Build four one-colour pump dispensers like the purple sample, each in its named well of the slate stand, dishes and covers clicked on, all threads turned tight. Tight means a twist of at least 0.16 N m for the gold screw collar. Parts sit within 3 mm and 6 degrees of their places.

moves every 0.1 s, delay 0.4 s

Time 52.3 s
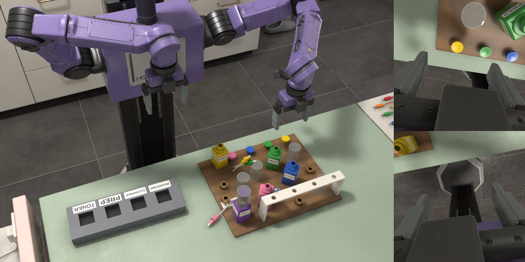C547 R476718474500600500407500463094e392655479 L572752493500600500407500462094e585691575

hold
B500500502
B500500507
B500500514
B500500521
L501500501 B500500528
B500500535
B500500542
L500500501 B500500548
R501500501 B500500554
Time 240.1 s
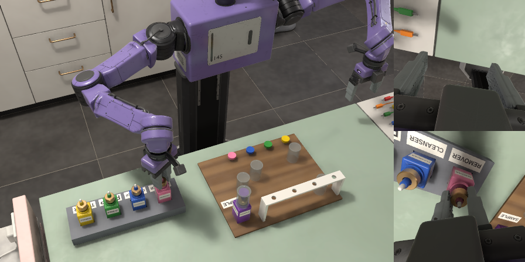C547 R473755434500600500562500579026e417718494 L637752527500600500409500458094e647691610

R500500501
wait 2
R500501501500508500500
R500502501500518500500
R500502501500537500500
R500502500500553500500
R500502500501565500500e500497500
R500502500501570500500
R500502500500573500500
R500502500500573500500
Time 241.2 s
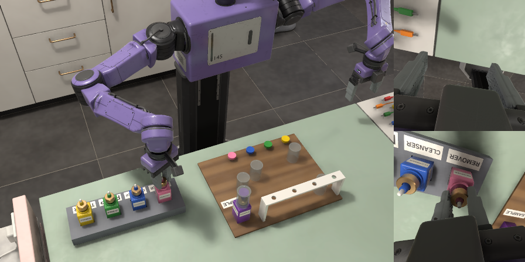C547 R473755434500600500573500569026e417718495 L637752527500600500409500458094e647691610

R499502501500574500500
R499502500500574500500e499497502
R499502500500574500500
R500502500500574500500
R500502501500574500500
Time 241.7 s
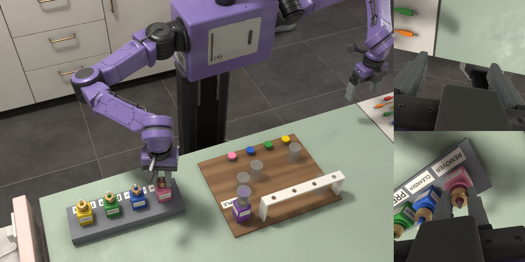C547 R473755434500600500600500495026e417716495 L637752527500600500409500458094e647691610

R499502501500574500500e498497501
R499502501500573500500
R499502500500573500500
R500502500500573500500
R500502500500574500500e500497499
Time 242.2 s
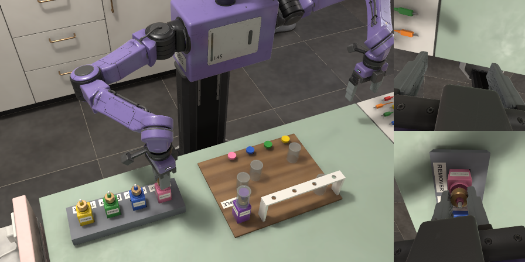C547 R473755434500600500543500410026e417714495 L637752527500600500409500458094e647691610

R500502500500574500500
R499502500500574500500
R499502500500574500500
R499502500500574500500e499497501
R499502500500574500500
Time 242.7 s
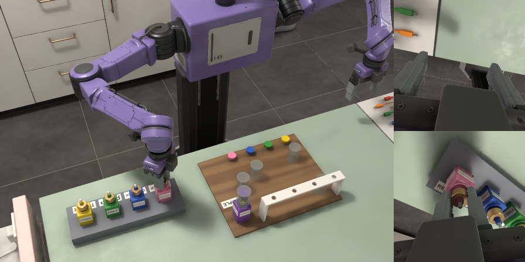C547 R473755434500600500449500414026e416712495 L637752527500600500409500458094e647691610

R500502500500573500500
R500502500500573500500
R500502501500573500500e500498500
R499502501500574500500
R499502500500570500500
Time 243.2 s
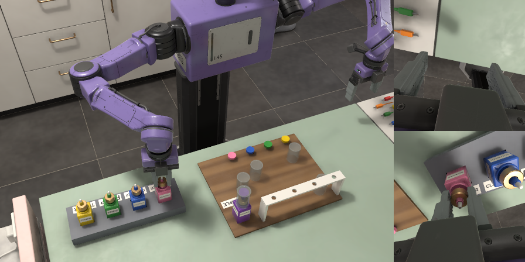C547 R473755434500600500400500495026e416711496 L637753527500600500409500458094e647691610

R499502500501552500500
R499502500501531500500
hold
hold
hold
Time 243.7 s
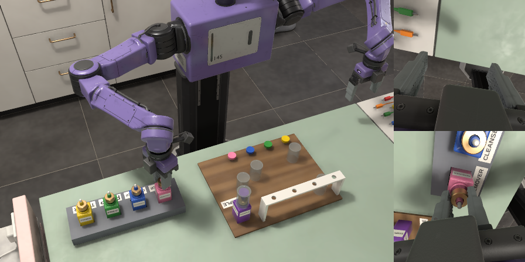C547 R473755434500600499439501580026e416709496 L637753527500600500409500458094e647691610

hold
R500501501500500500513
R500500501500496500500
R500499501500478500500
R500498500500456500500e500504499
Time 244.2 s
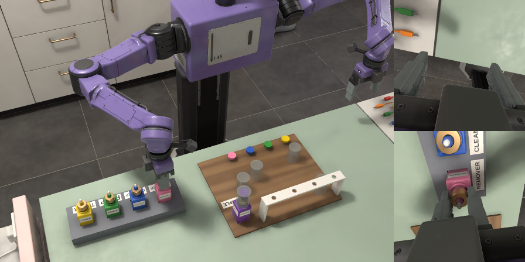C547 R473755434500600500463500593026e416709496 L637752527500600500409500458094e647691610

R500499500500438500500
R500500500500429501500
R499500500500427501500
R499500500500426500500e500505499
R500500500500425500500
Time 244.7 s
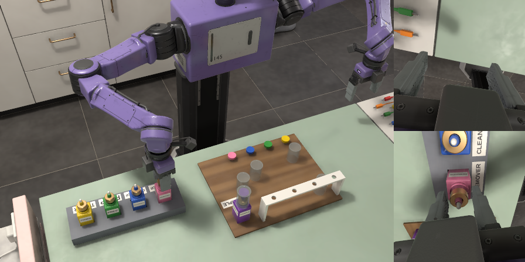C547 R473755435500600500448500585039e416709496 L637752527500600500409500458094e647691610

R500500500500425500500
R500500500500425500500
R499500500500425500500
R499500500500426500500e500505498
R500500500500426500500
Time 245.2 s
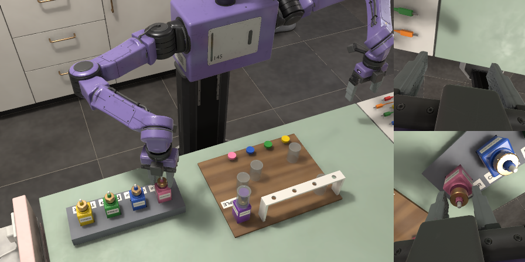C547 R473755435500600500400500506039e416711496 L637753527500600500409500458094e647691610

R500500500500426501500
R500500500500425500500
R500500500500425500500e501506499 Le500500501
R500500500500425500500
R500500500500425500500
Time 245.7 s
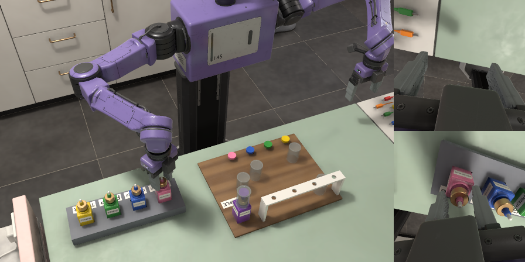C547 R473755434501600500434500425039e416712496 L637752527500600500409500458094e647691610

R500500500500425500500
R500500500500425500500e502506500
R500500500500429500500
R500500500500448500500
R500500500500470500500
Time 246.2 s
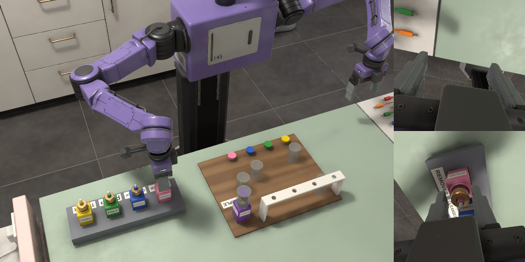C547 R473755434500600500536500407039e416714495 L637753527500600500409500458094e647691610

hold
hold
hold
R500500500500500500461
hold
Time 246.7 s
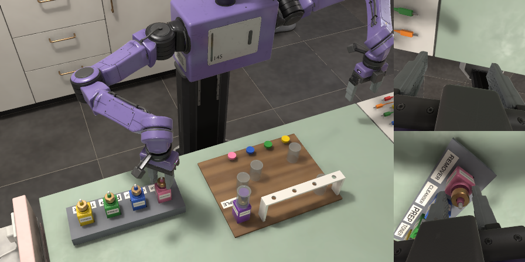C547 R473755434500600501593500464039e417716495 L637752527500600500409500458094e647691610

hold
hold
hold
hold
R500501500500507500500
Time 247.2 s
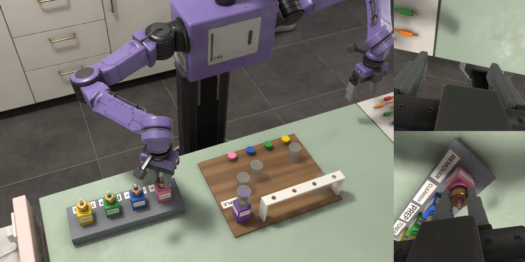C547 R473755434500600501594500467025e417716495 L637752527500600500409500458094e647691610

R500502500500517500500
R500502500500535500500
R500502500500551500500
R500502500500563500500e500497501
R500502500500569500500
R500502501500571500500
R499502501500571500500
